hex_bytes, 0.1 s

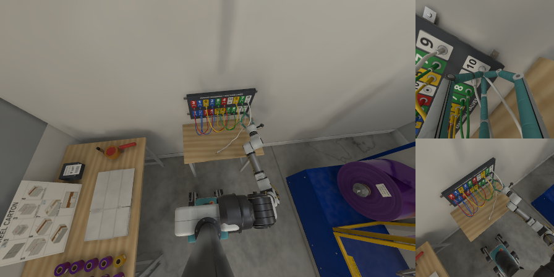R 308 969 711, -13 17 98, 3 99 -16, 3, tips 0 -10 200, 7 2 195, -6 2 195. Base. Camera 1136, 0 89 45, 100 0 0

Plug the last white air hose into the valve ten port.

7FF8077C8800800800F828008117F9800800800800800800800800800
